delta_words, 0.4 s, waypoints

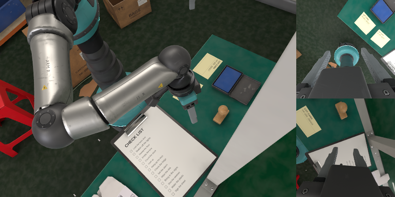R 24 615 249, 14 98 -11, 36 -15 -92, 40. L 52 531 631, 0 100 0, 11 0 -99, 80. Camera 787, -14 89 44, 99 16 0

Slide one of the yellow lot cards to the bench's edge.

R right 43 down 31 away 90 tipnear 11 ccw 21 tipright 12 L right 0
